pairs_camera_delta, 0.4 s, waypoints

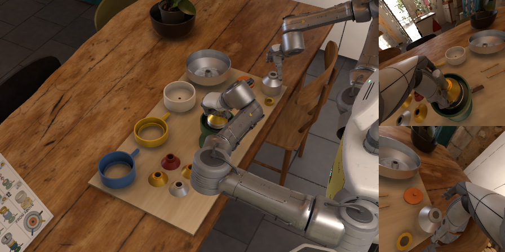R 352 -238 1973, 1 69 72, -18 -71 68, 104, tips 9 -11 133, 25 111 135, 7 113 135, -11 44 72. L 100 -46 1728, 13 52 84, 87 35 -35, 19, tips 16 -26 123, 17 -74 123, 7 -48 71, -11 -45 63. Base. Camera 1396, -1 -69 -72

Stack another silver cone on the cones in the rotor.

R: position x=+0 y=+0 z=+0 thumb thumb_x=+1 thumb_y=+1 thumb_z=+0 index index_x=+0 index_y=+2 index_z=-1 middle middle_x=+0 middle_y=+0 middle_z=+0 ring ring_x=+0 ring_y=+0 ring_z=+0 | L: position x=-2 y=+0 z=-5 rotation rx=+0.0 ry=+0.1 rz=-0.1 grip=+5 thumb thumb_x=-1 thumb_y=+4 thumb_z=+0 index index_x=+0 index_y=-4 index_z=+0 middle middle_x=+0 middle_y=+1 middle_z=+8 ring ring_x=+0 ring_y=+2 ring_z=+8 | base forward=+0 left=+0 turn_left=+0.0
